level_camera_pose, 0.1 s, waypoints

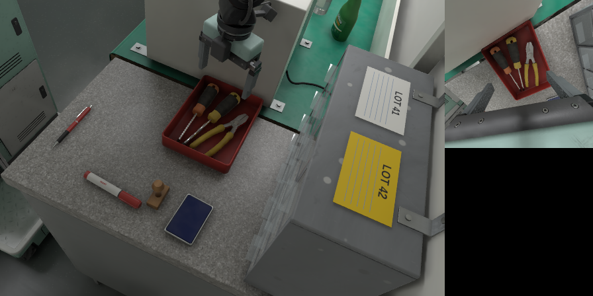R 80 521 545, 0 100 0, 78 0 -63, 110. Camera 676, 12 82 57, 99 -14 0
R520630386500600500578500437110

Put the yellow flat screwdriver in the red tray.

done
